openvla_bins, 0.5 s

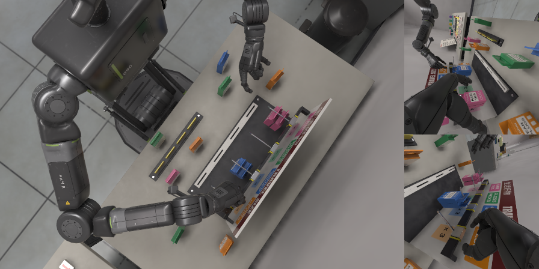R 99 211 1017, 43 52 74, 61 -77 19, 27, tips 15 18 124, 15 75 125, 6 44 71, -10 41 63, -22 40 56. L 194 -203 1138, 53 49 70, 59 -80 11, 96, tips 15 12 123, 24 -106 124, 7 -107 125, -10 -40 65, -21 -39 59. Base. Camera 1302, 0 -13 -99

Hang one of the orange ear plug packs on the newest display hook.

109 111 107 128 128 128 73 128 128 128 128 128 128 128 128 129 128 127 130 128 128 129 128 128 128 128 128 128 255 128 128 128 128 128 128 128 128 128 128 128 128 128 128 128 128 128 128
